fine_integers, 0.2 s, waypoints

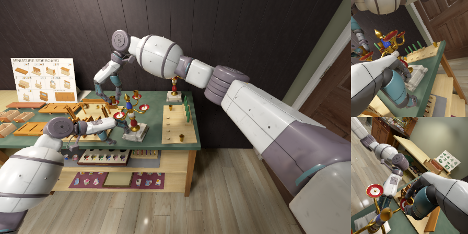R 849 18 227, 0 1 -100, -1 100 1, 15, tips 21 39 152, 34 75 154, 9 74 153. L 770 41 43, 13 -34 -93, -30 88 -36, 61, tips 22 -17 153, 30 -99 155, 6 -99 154. Base. Head -24 40. Camera 218 -35 560, 70 -32 -64, -41 -91 0
84866,1814,22688,118,-31392,-84,1475,2131,3949,15210,3367,7535,15357,882,7392,15297,77012,4139,4250,-4913,29771,-5525,6128,2154,-1729,15316,2968,-9886,15488,629,-9908,15443,0,0,0,-4220,6901

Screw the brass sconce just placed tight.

85047,1774,22564,-9108,-30027,39,0,2517,7124,14002,3086,5837,14784,778,6109,14714,76901,4146,2605,-4934,30098,-5046,4610,2153,-1669,15319,2965,-9871,15488,590,-9041,15522,90,-15,-4,-4161,6910
